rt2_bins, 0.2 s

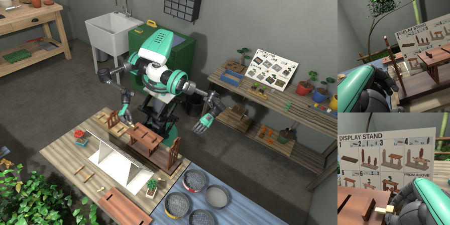R 530 139 996, 5 68 -73, 100 -8 -1, 1, tips 16 36 124, 16 60 125, 7 44 67, -10 40 60, -20 37 56. L 314 531 1042, 32 -34 -88, -95 -9 -31, 29, tips 15 -25 124, 21 -68 125, 4 -69 125, -12 -69 122, -28 -72 109. Base. Camera 1258 880 2112, -62 -37 -69, -58 81 9

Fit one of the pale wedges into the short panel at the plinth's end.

0 128 129 127 127 127 128 255 128 128 128 128 128 128 128 128 128 128 128 128 128 128 128 128 128 128 128 128 128 177 128 128 128 128 128 128 128 128 128 128 128 128 128 128 128 128 128 128
